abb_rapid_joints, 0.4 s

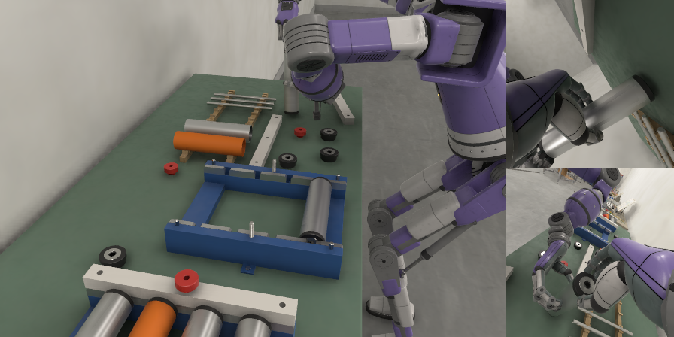R joints 136 58 -100 104 -44 62 128, 455 -122 1002, -9 15 -98, 1 99 15, 39, tips 16 20 124, 24 74 125, 6 73 124, -10 43 55. L joints 125 26 -132 126 133 43 -141, 440 -106 902, 86 -49 -15, 51 85 10, 42, tips 15 -16 124, 21 -73 125, 4 -73 125, -12 -73 121. Torso joints 366. Base. Camera 299 1169 1345, 18 -84 -51, -98 -21 1
T_ROB_R: MoveAbsJ [135.6,57.6,-100.1,104.1,-44.2,62.4,128.5], vmax, fine, tool0;
T_ROB_R: g_MoveTo 38.5;
T_ROB_R: Set_thumb [15.8,20.1,124.2];
T_ROB_R: Set_index [24.4,74.4,125.2];
T_ROB_R: Set_middle [5.5,72.9,124.4];
T_ROB_R: Set_ring [-10.1,42.8,55.4];
T_ROB_L: MoveAbsJ [124.5,25.5,-131.8,126.3,132.7,42.9,-140.5], vmax, fine, tool0;
T_ROB_L: g_MoveTo 41.6;
T_ROB_L: Set_thumb [14.9,-16.5,124.5];
T_ROB_L: Set_index [21.2,-73.0,125.5];
T_ROB_L: Set_middle [3.6,-73.3,125.4];
T_ROB_L: Set_ring [-12.5,-73.2,121.3];
Set_torso [365.6];
Set_base [0.0,0.0,0.0];

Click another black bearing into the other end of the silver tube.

T_ROB_R: MoveAbsJ [136.1,57.5,-99.8,104.0,-44.0,63.0,128.9], vmax, fine, tool0;
T_ROB_R: g_MoveTo 23.7;
T_ROB_R: Set_thumb [19.9,61.9,107.9];
T_ROB_R: Set_index [21.0,50.9,119.1];
T_ROB_R: Set_middle [5.3,53.5,117.5];
T_ROB_R: Set_ring [-10.0,42.0,56.0];
T_ROB_L: MoveAbsJ [124.5,25.5,-131.9,126.3,132.7,42.9,-140.5], vmax, fine, tool0;
T_ROB_L: g_MoveTo 26.7;
T_ROB_L: Set_thumb [13.4,-41.5,118.5];
T_ROB_L: Set_index [20.8,-59.5,122.5];
T_ROB_L: Set_middle [4.6,-66.8,123.3];
T_ROB_L: Set_ring [-11.5,-69.0,120.3];
Set_base [0.0,0.2,0.0];
